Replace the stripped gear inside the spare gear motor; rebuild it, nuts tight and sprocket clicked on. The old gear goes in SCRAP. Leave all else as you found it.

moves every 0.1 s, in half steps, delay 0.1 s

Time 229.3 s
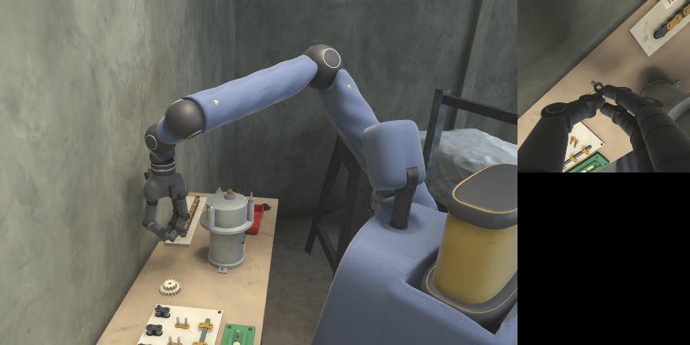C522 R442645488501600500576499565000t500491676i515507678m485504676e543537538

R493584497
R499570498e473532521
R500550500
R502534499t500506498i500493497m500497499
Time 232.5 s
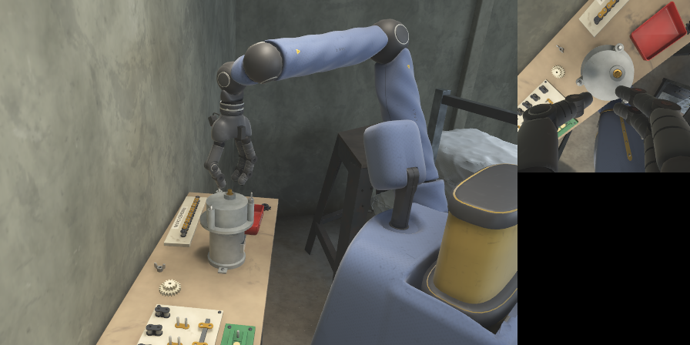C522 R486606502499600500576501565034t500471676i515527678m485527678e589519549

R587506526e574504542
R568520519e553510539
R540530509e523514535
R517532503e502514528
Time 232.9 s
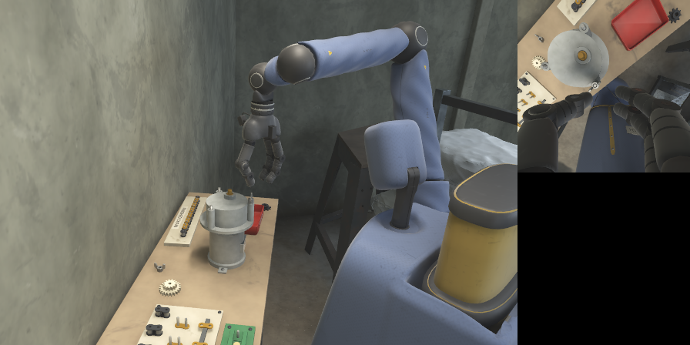C522 R503608507499600500576501565034t500471676i515527678m485528678e605520558

R504522499
hold
hold
hold
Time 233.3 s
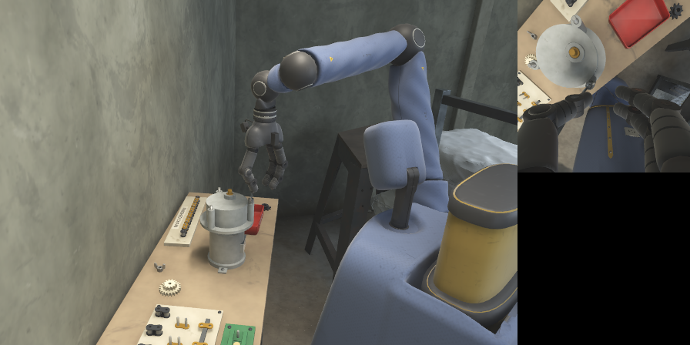C522 R504612508500600500576500565034t500471676i515527678m485528678e605522562

R482508505
R465518512
R463530510
R478532503
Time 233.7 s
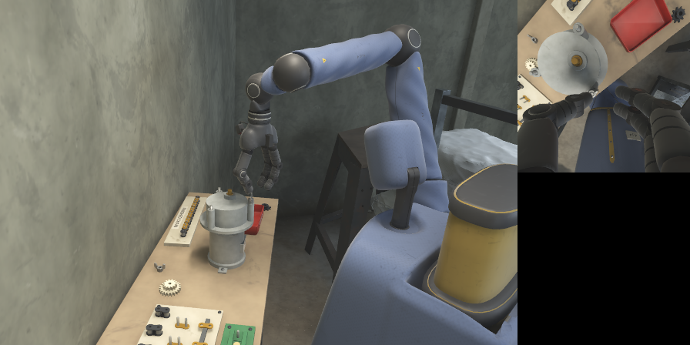C522 R500615510500600500576500565034t500471676i515527678m485528678e602523562

R498520489
R512506478
R519500478
R520498484
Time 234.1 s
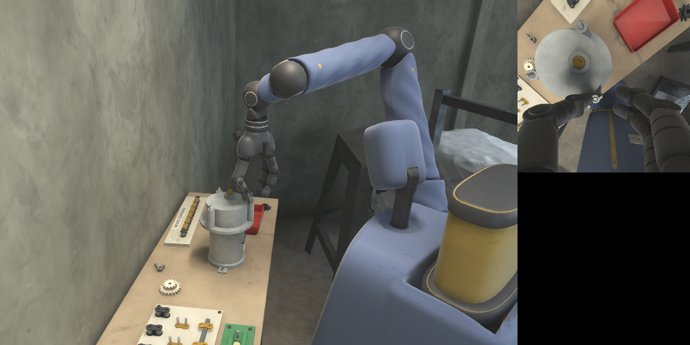C522 R500619507500600500576500565035t500470676i515527678m485528678e599524564

R523498492
R527498497t500502500
R529498504t500504500e528502510
R528498510
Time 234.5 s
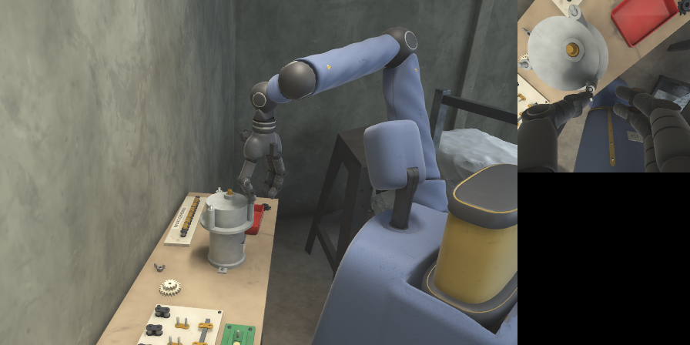C522 R504619506500600500576500565037t500467677i515527678m485528678e602525566

R521496520t500506499
R509496528
R492498532t500505499
R477498527t500503499
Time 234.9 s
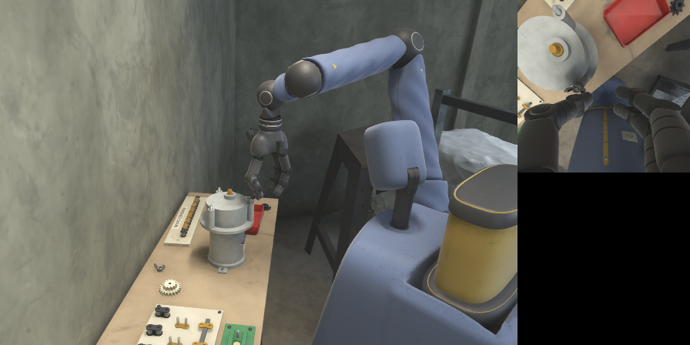C522 R508618511500600500576500565033t500472677i515527678m485528678e607525568

R462498516
R458498502t500499500
R461498485
R472498473t500496501
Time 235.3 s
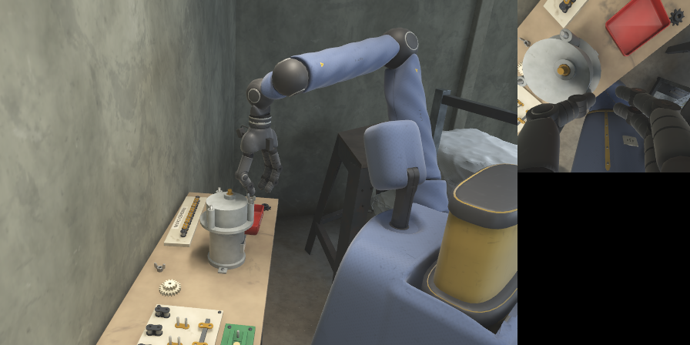C522 R500618514500600500576500565029t500476675i515527678m485528678e603525567

R490500463t500495501
R509500460t500494501e496496493
R527498465t500494501e514498503
R539496476
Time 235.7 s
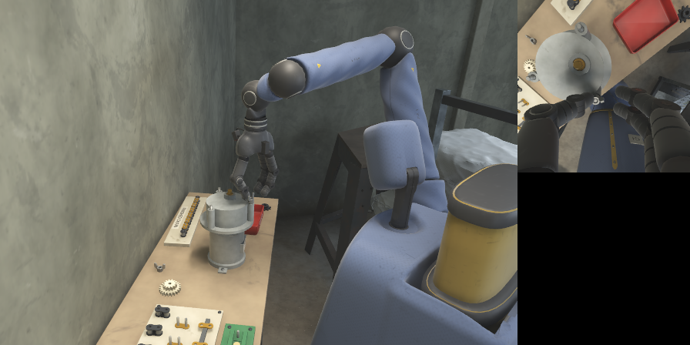C522 R499618508500600500576500565034t500471676i515527678m485527678e598524564

R544498494
R540498509
R526498524t500503500
R510498532t500504500
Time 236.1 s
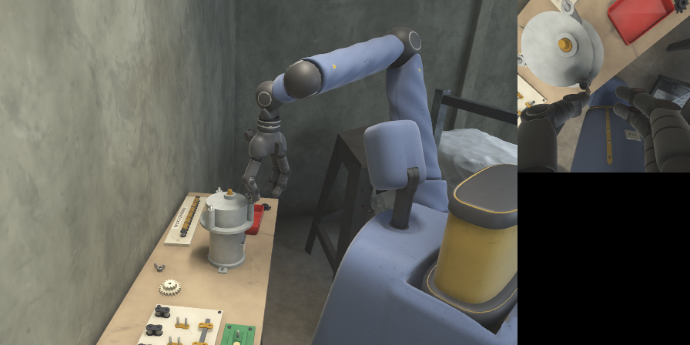C522 R508618508499600500576500565039t500466677i515527678m485528678e605525567

R489498534t500505500
R473498528t500505499
R460498515t500504499
R456498499
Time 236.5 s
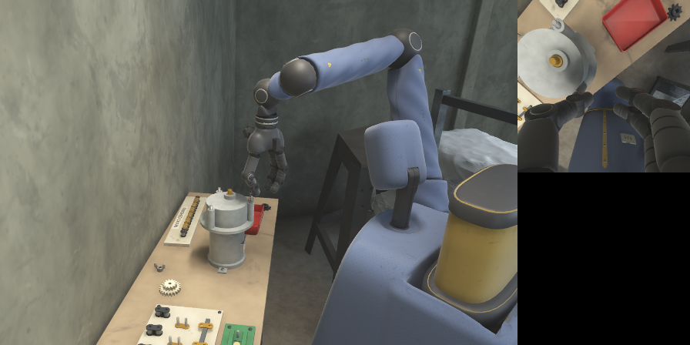C522 R505618514500600499576500566032t500473676i515527678m485528678e606526568

R463498481t500499500e469494480
R474498469t500497501e475494481
R494498463t500496501e485496488
R510498462t500495501e497500499
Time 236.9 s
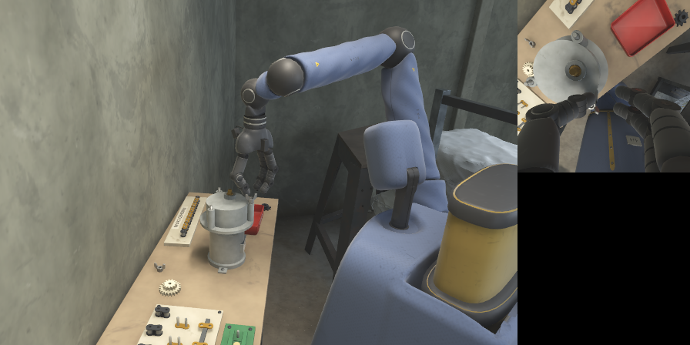C522 R498618511500600500576500565030t500475676i515527678m485527678e599524564

R529498468t500495501e513502508
R540498478t500496501e524504515
R544498497t500499500e533506521
R539498512e537506523
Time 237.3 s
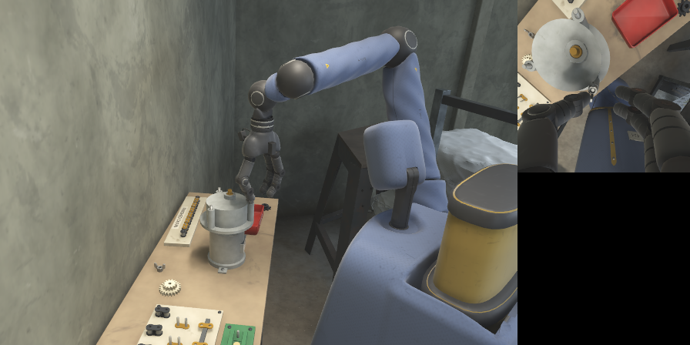C522 R504618506500600500576500565038t500467677i515527678m485528678e601524564

R525498526t500503499
R508498533t500505499
R485498532t500505499
R469498526t500505499
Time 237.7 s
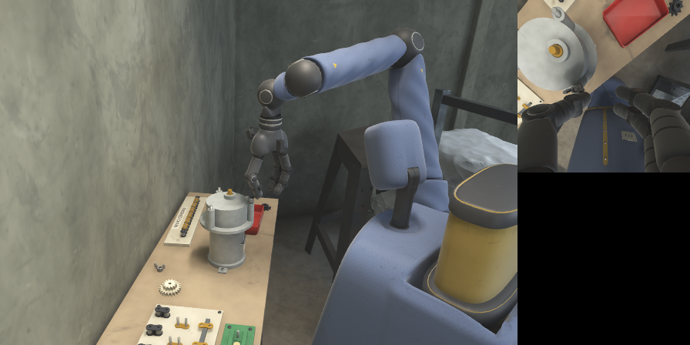C522 R508618512500600500576500565036t500469677i515527678m485528678e607525568

R460498512
R457498497
R465500480
R478500467t500497501
